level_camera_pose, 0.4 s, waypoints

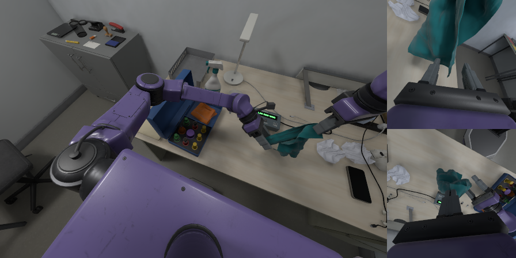R 394 351 188, 0 100 0, -98 0 -20, 2. L 313 506 208, 65 47 -60, -48 -35 -80, 54. Base. Head 25 62. Camera 698, 0 88 47, 100 0 0
R598588297500600500402500480002 L578627302565547440452465420054 B500500500 E500500

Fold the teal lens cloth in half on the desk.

R598588297500600500402500480001 L579627302565547441452465420054
